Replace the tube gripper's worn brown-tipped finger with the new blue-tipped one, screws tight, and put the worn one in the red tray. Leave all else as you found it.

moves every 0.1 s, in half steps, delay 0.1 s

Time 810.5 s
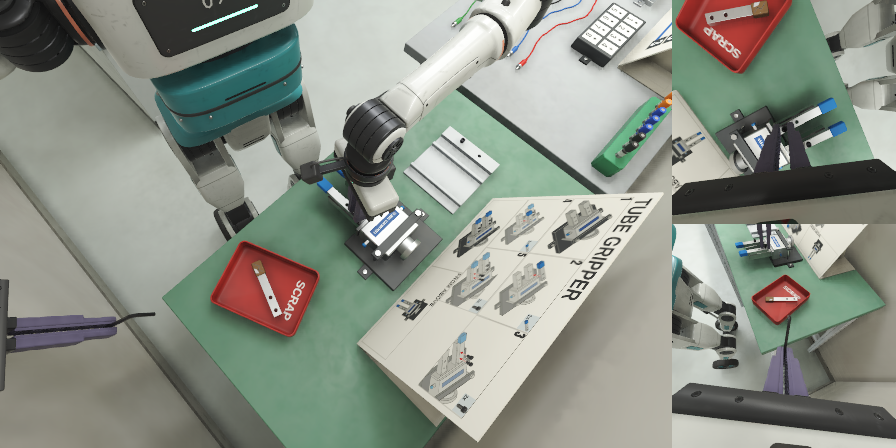C570 R418644259555582515526500403004e333592307 L513664315500600500448500586013e565589369

L500500500500394500500
L500500500500394500500
L500500500500394500500
L498500501500394500500e501492502
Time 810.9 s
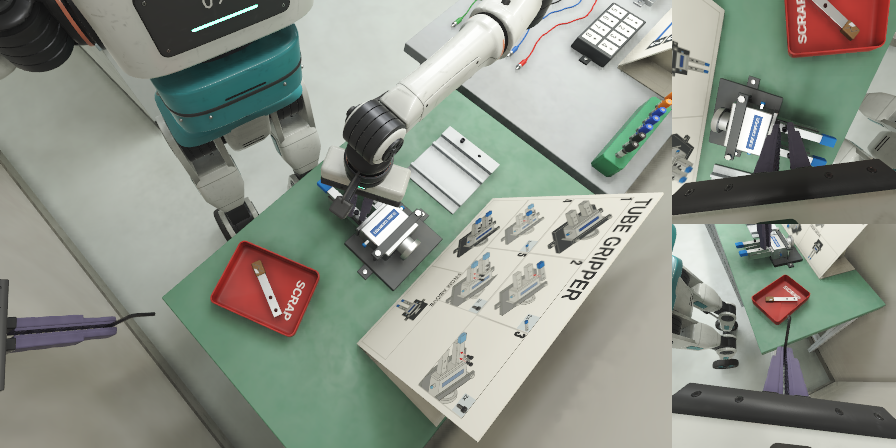C570 R418644259555582515526500403004e333592307 L513664315500600500401500512013e564588368

L498500501500394500500
L500500500500394500500
L500498500500394500500
L500500500500396500500
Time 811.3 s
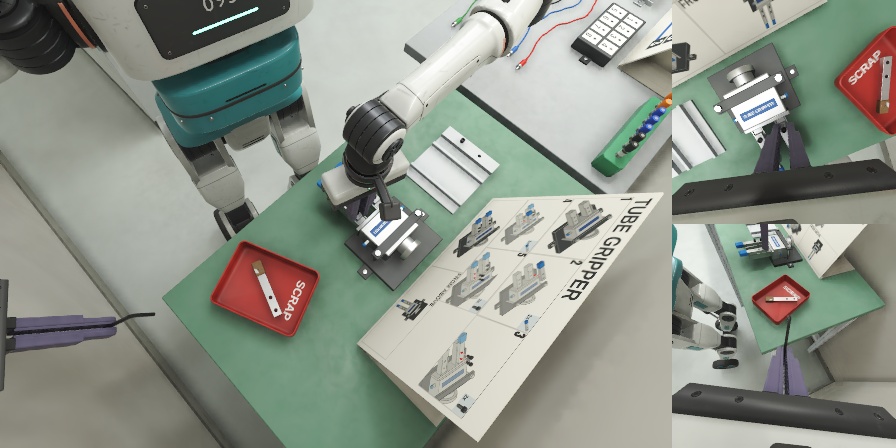C570 R418644259555582515526500403004e333593307 L513664315500600500417500445013e564587368

L500500500500396500500
L500500500500394500500
L500500500499402498500
L500500500499438498500e497490497
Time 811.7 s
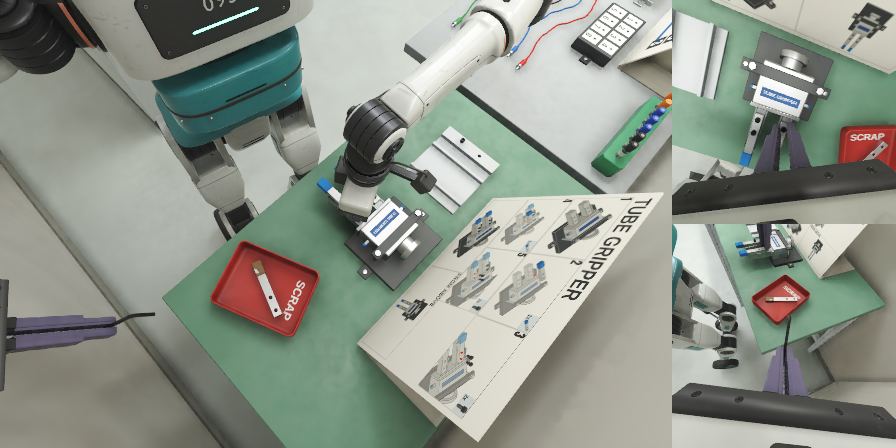C570 R418644259555582515526500403004e333593307 L513664315500600500481500402013e564587369

L500500500500478500500
hold
hold
L500500500500502500487
hold
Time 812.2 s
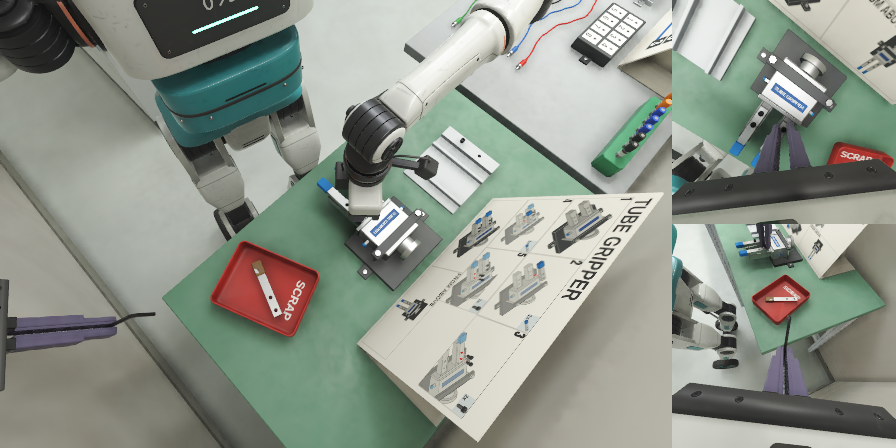C570 R418644259555582515526500403004e333592307 L513664315500600500499500400013e564586368

L500500500500500500500
hold
L499500498500508500500
L499500498500544500500
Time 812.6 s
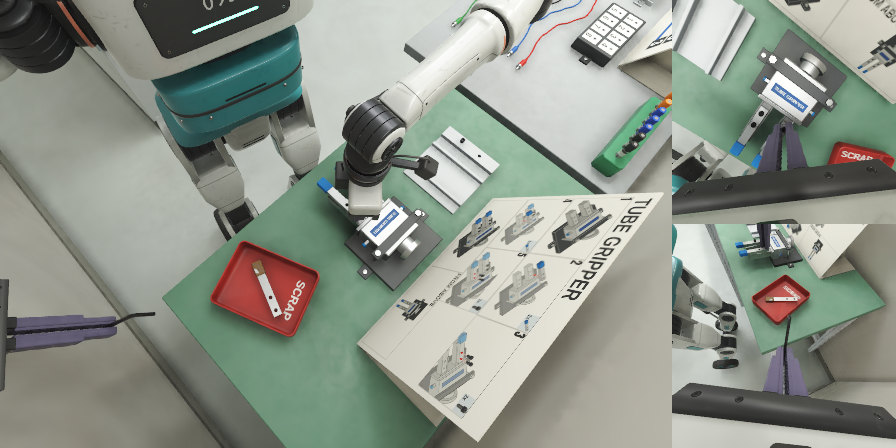C570 R418644259555582515526500403004e333592307 L513664315500600500499500400008e564586368

L500500500500584500500
L500500500500602500500
L500500500500606500500
L500500500500606500500
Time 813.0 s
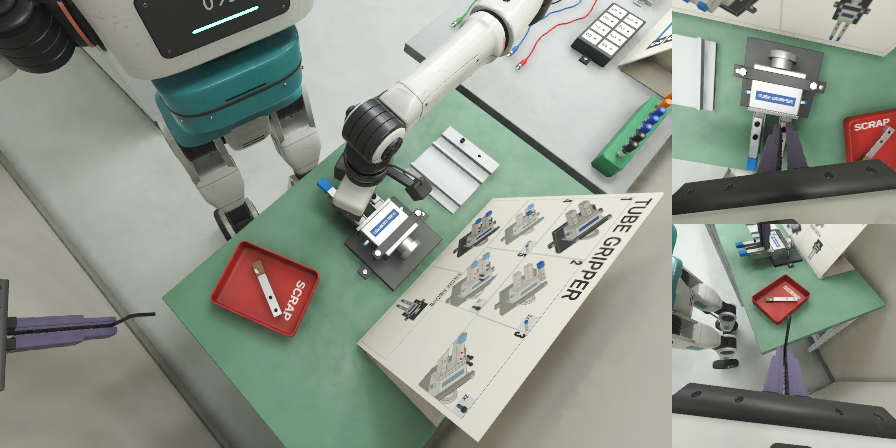C570 R418644259555582515526500403004e333592307 L513664315500600500448500414008e564587368

L499500498500606500500
L500500500500606500500e500500500
L500500500500606500500
L500500500500606500500
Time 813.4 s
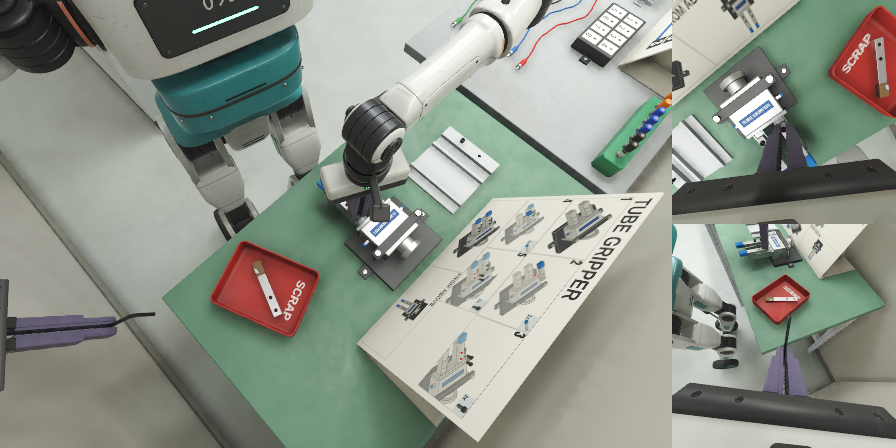C570 R418644259555582515526500403004e333592307 L513664315500600500402500478008e564588368

L500500500500606500500
L500500500500604500500
L500500500500604500500e501494502
L500500500500606500500
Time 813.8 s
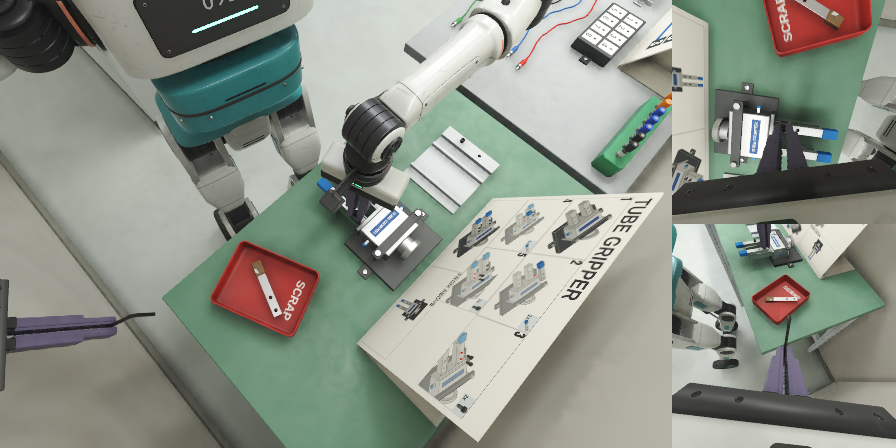C570 R418644259555582515526500403004e333592307 L513664315500600500417500555008e564588369

L500500500502606499500
L500500500502606499500
L500500500500606500500
L500500500500606500500
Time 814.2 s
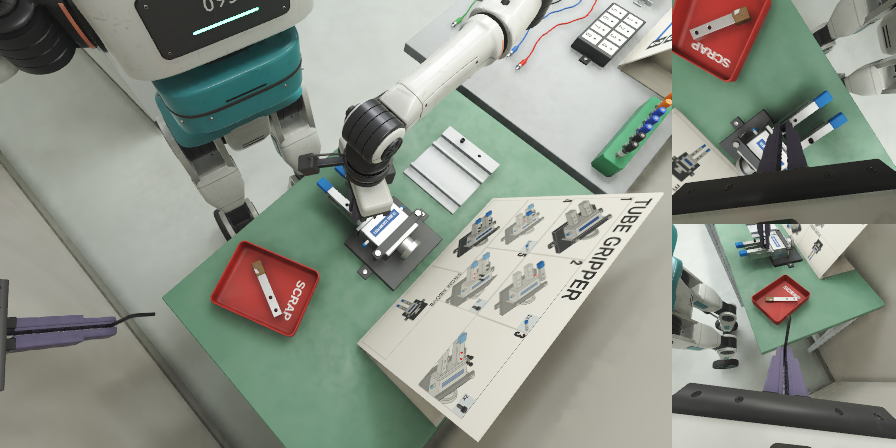C570 R418644259555582515526500403004e333593307 L513664315500600500482500598008e564588368

L500500500500606500500
L500500500500606500500e500496500
L500500500500606500500
L500500500500604500500
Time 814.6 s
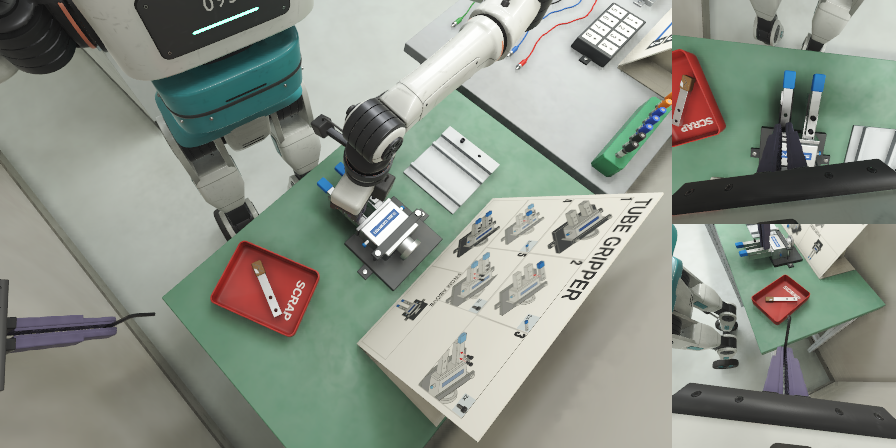C570 R418644259555582515526500403004e333592307 L513664315500600500567500575008e565589369

L502500499500604500500
L499500498500606500500
L499500498500606500500
L499500498499606498500
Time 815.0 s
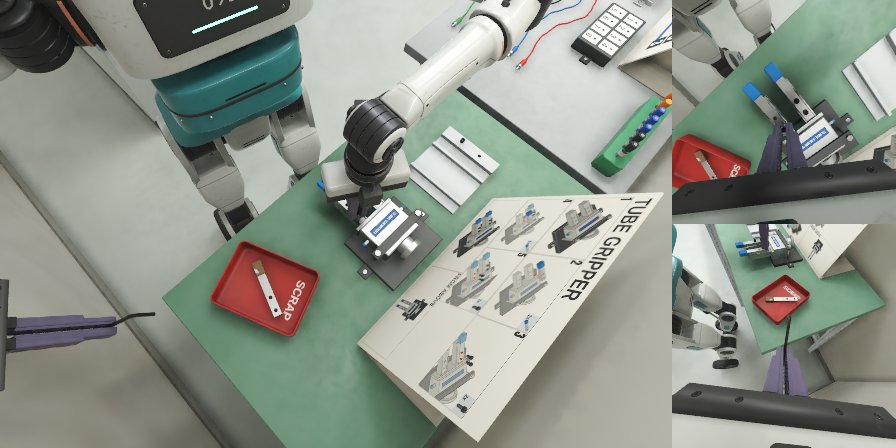C570 R418644259555582515526500403004e333592307 L513664315500600500599500514008e565590369

L499500498499598498510
L499500498500562500505
hold
L500500500
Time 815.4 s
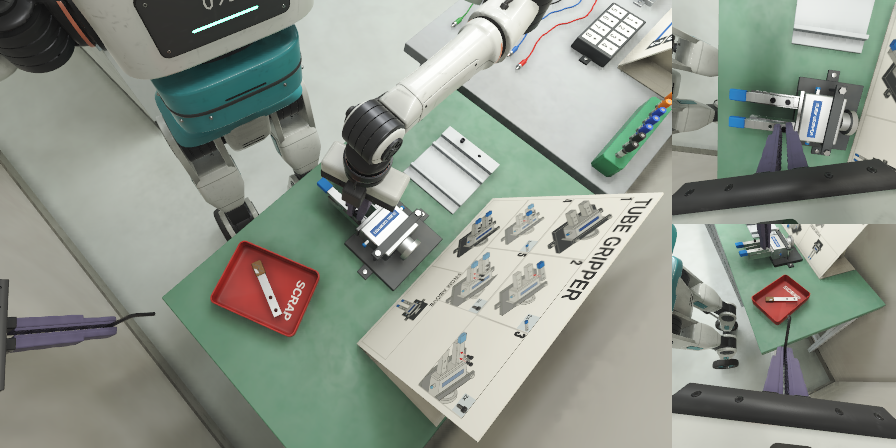C570 R418644259555582515526500403004e333592307 L513664315500600500587500450018e564590368

L501500502500492500500e501490502
L501500502500456500500
L500500500500416500500
L500500500500396500500
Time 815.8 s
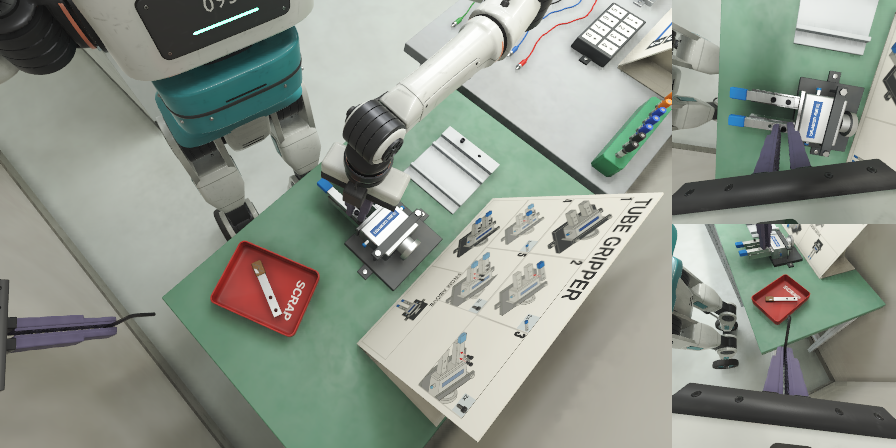C570 R418644259555582515526500403004e333593307 L513664315500600500592500462013e564589369

L500500500500394500500
L500500500500394500500
L500500500500394500500
L500500500500394500500
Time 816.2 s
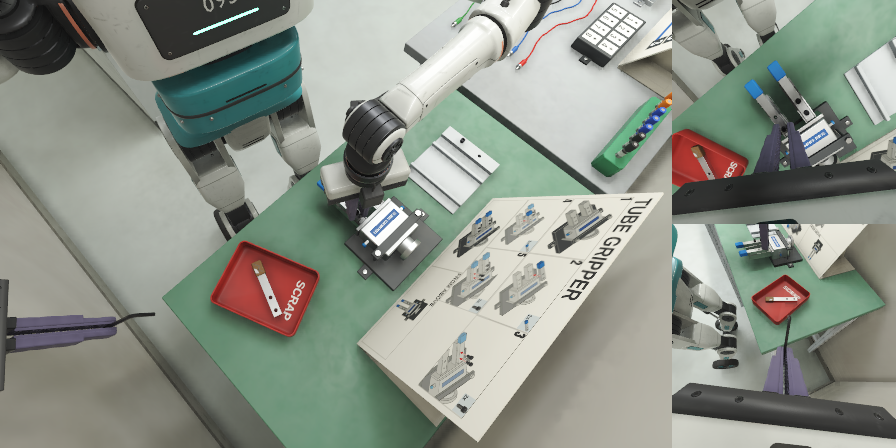C570 R418644259555582515526500403004e333593307 L513664315500600500592500539013e564589368

L500500500500394500500e500494500
L500500500500394500500
L500500500500396500500
L500502500500396500500
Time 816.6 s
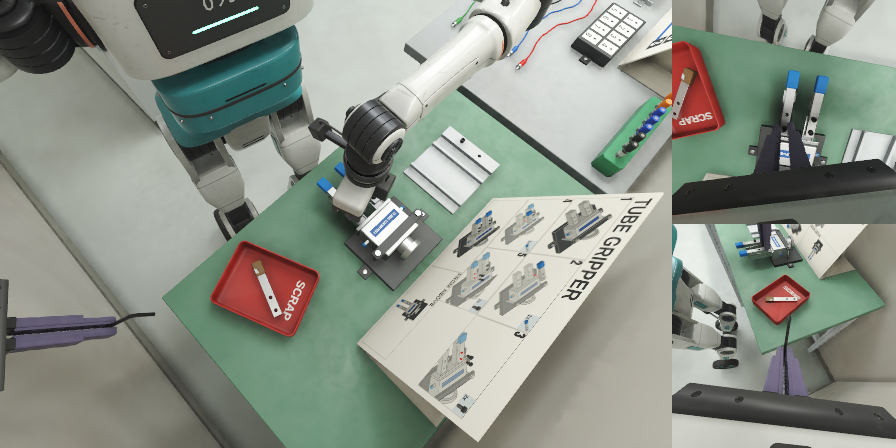C570 R418644259555582515526500403004e333592307 L513664315500600500535500594013e564588368

L500500500498394501500
L500500500498394501500
L500500500500394500500e500494500
L500500500500394500500
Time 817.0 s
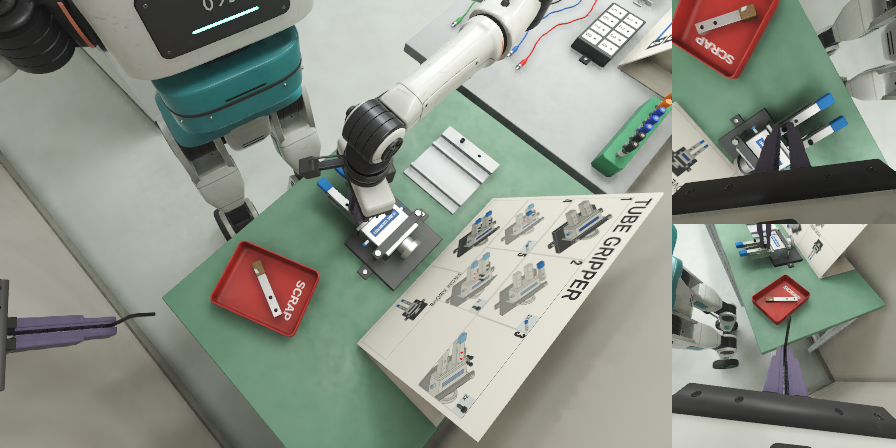C570 R418644259555582515526500403004e333592307 L513664315500600500458500591013e564589369

L500500500500394500500
L501500502500394500500
L500500500500394500500e500496500
L500500500500396500500
